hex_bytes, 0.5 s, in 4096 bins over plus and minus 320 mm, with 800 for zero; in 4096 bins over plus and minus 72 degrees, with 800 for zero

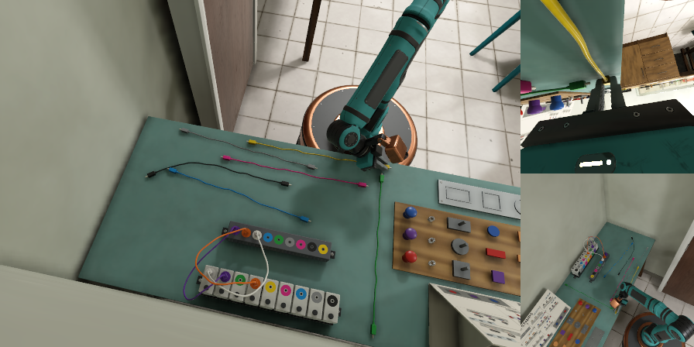R 450 986 492, 77 61 -17, 21 0 98, 12. Camera 1002, 2 91 42, 100 -2 0

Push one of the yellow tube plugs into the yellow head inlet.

7B779177A7DA8717DEFFF
